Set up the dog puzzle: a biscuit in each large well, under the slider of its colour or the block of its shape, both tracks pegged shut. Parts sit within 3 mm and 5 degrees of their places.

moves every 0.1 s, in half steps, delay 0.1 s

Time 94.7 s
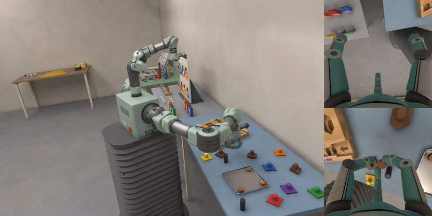C521 R582685546510594533473534410023t500482645i518509646m482510646e537625468 L518608711500600500547500412142t500582647i571459647m429459647e451571702

R522496627501518498500
R520496626501518498500
R521498629502518501500
R519498627502518501500
R519500627501518498500
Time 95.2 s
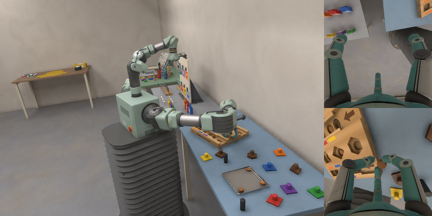C521 R587685572514594532462535414023t500482645i518509646m482510646e553619485 L518608711500600500547500412142t500582647i571459647m429459647e451571702

R520504623501518498500
R517514605501518498500
R512522578500516500500e533500584
R507516543501512498500e519502556
R502506517
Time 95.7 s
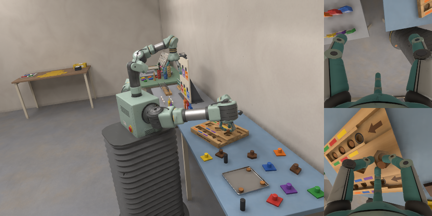C521 R592688597518594529450535421023t500482645i518509646m482509646e566617512 L517608711500600500547500412142t500582647i571459647m429459647e451571702

hold
R497498498
hold
hold
hold
hold
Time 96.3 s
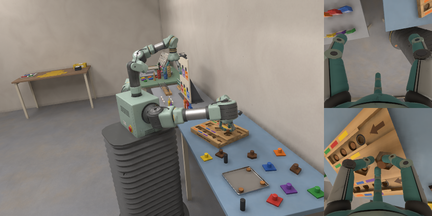C521 R592688597519594530450535421023t500482645i518509646m482510646e566617512 L517608711500600500547500412142t500582647i571459647m429459647e451571702

R498498496
hold
hold
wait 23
R498508499
R498518499
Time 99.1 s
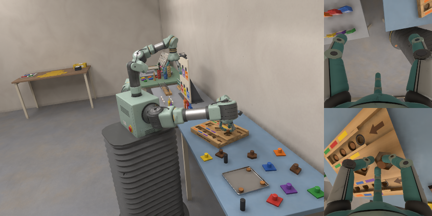C521 R592689597519593530450535421023t500482645i518509646m482510646e566617512 L517608711500600500547500412142t500582647i571459647m429459647e451571702

R498520499
R497516500
hold
hold
hold
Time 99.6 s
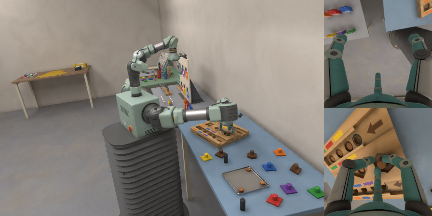C521 R592693597519594530450535421023t500482645i518509646m482510646e566620512 L517608711500600500547500412142t500582647i571459647m429459647e451571702

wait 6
Rt500499500i497500499m503499499
Rt500495501i501502500m499501500
Rt500492501i504504501m496503501
Rt500493501m495504501
Ri503503500
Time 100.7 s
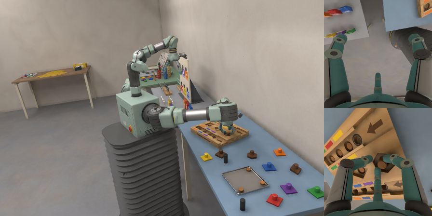C521 R592692597519594530450535421033t500475647i521512647m479512646e566619512 L517608711500600500547500412142t500582647i571459647m429459647e451571702

hold
hold
hold
R498478499t500499500i501500500
R498460493
R500456464
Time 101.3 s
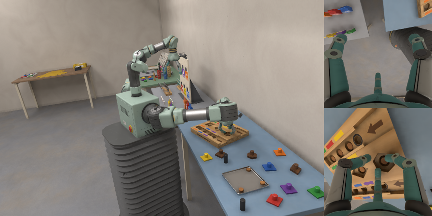C521 R592691597519593530450536421038t500473647i523513646m477513647e566619512 L517608711500600500547500412142t500582647i571459647m429459647e451571702

R500470429499502502500
R502482397500504500500
R502490382500504500500
R501494376500504500500
R501498376499504502500
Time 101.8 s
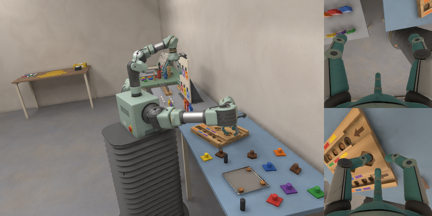C521 R593685575520593530448536422038t500473647i523513646m477513647e557618492 L517608711500600500547500412142t500582647i571459647m429459647e451571702

R501498379499504502500
R501498379500504500500
R501498379500504500500
R501498376500504500500
R501496379498504499500
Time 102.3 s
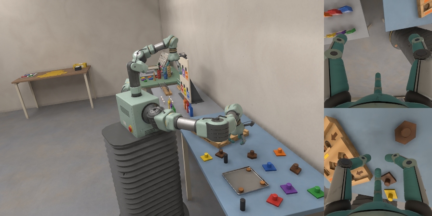C521 R594685547520593529445536424038t500473647i523513646m477513647e542624472 L517608711500600500547500412142t500582647i571459647m429459647e451571702

R501498379498504499500
R501500379498504499500
R501504379500506500500
R502514382
R500528390499504502500e450524473
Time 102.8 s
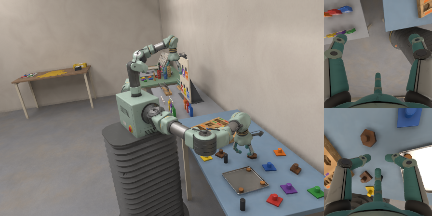C521 R595687519522593528443536426038t500473647i523513646m477513647e525630460 L517608711500600500547500412142t500582647i571459647m429459647e451571702

R500544416497504500500e467520484
R500550449498504499500e482518494
R500536477e497504498
R499516492500502500500e502500501
hold
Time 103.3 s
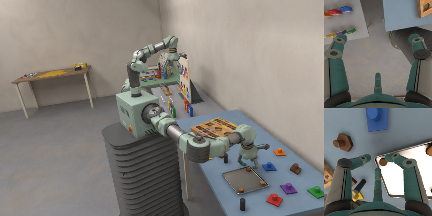C521 R595696507522594527441535427038t500473647i523513646m477513647e520633457 L518608711500600500547500412142t500582647i571459647m429459647e451571702

hold
hold
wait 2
R496496502
hold
R498496503
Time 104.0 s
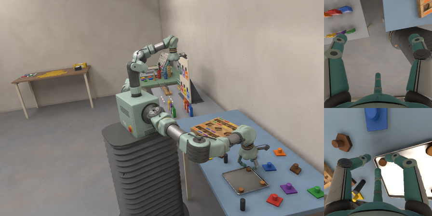C521 R595696507522594527441535428038t500473647i523513646m477513647e520633457 L518608711500600500547500412142t500582647i571459647m429459647e451571702

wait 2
R497496500
hold
R509498505
R531500509
R540506511
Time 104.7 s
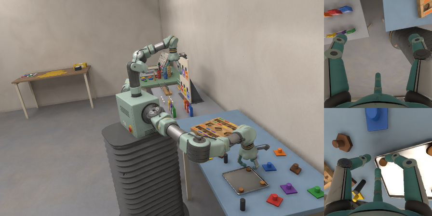C521 R596696508522594527441535428038t500473647i523513646m477513647e523632458 L517608711500600500547500412142t500582647i571459647m429459647e451571702

R527510508
R510510503
hold
R494498498
R489498491
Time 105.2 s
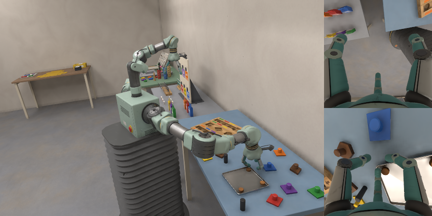C521 R601698509522594527441535428038t500473647i523513646m477513647e526631460 L518608711500600500547500412142t500582647i571459647m429459647e451571702

R487498487
R487498484
R487498484
R485498483
R488492486
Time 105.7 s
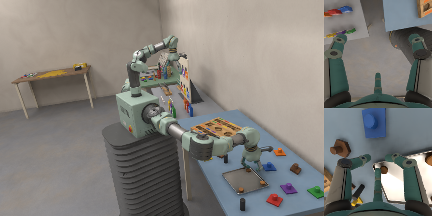C521 R599698506522594527441535428038t500473647i523513646m477513647e524632459 L518608711500600500547500412142t500582647i571459647m429459647e451571702

R492484491
R486478499
R467482500
R462486500
R472492500
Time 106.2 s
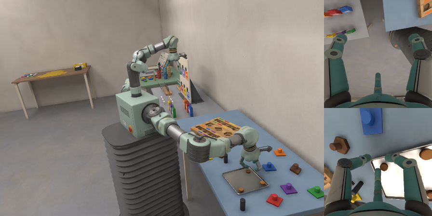C521 R595696504522594527441535428038t500473647i523513646m477513647e518633456 L518608711500600500547500412142t500582647i571459647m429459647e451571702

hold
hold
hold
R497498500
hold
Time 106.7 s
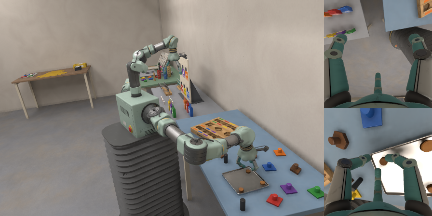C521 R593696504522594527441535428038t500473647i523513646m477513647e517634456 L518608711500600500547500412142t500582647i571459647m429459647e451571702

hold
R496496499
hold
hold
R497498500
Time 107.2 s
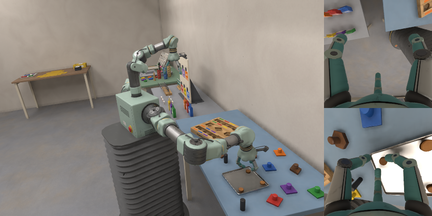C521 R593696504522594527441535428038t500473647i523513646m477513647e517634456 L518608711500600500547500412142t500582647i571459647m429459647e451571702

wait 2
R496512502
R493526505
R493528505
R496520505
R499508502
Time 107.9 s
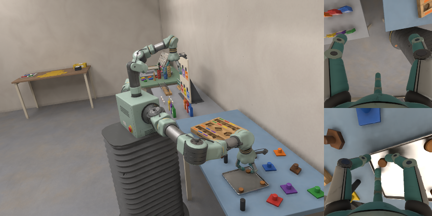C521 R592700504522594527441535428038t500473647i523513646m477513647e517634456 L518608711500600500547500412142t500582647i571459647m429459647e451571702

hold
Rm499501500
hold
R497498500i501501501
Rt500505500i497499501m503499500
Rt500509500i494496500m507497500
R497496500500502500500t500504499i496498499m505498499
Rt500503498i495498498m505497498
